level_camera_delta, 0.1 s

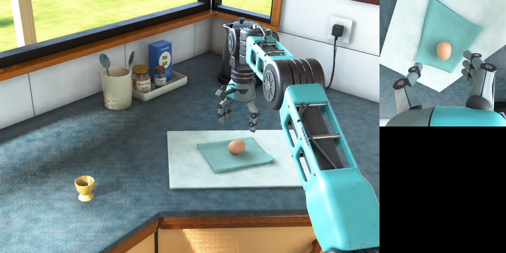R 150 600 1146, 0 100 -1, -73 1 68, 75, tips 0 -46 122, 19 43 124, 0 44 123, -19 43 123. Camera 715, 1 47 88, 100 -2 0

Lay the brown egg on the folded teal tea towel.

R500477499500500500501t500500500i500501500m500501500r500501500
